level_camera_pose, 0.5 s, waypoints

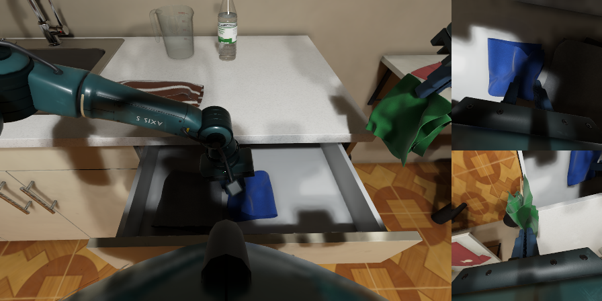R 336 195 312, 0 94 33, -100 0 -1, 3. L 24 463 290, 21 98 1, -98 21 0, 29. Base. Head 0 48. Camera 1268, 0 74 67, 100 0 0
R584549328500594533400500499003 L506616323521598501402521500029 B500500500 E500500

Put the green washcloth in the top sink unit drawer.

R584549328500594533400500499004 L506613323521598501402521500029
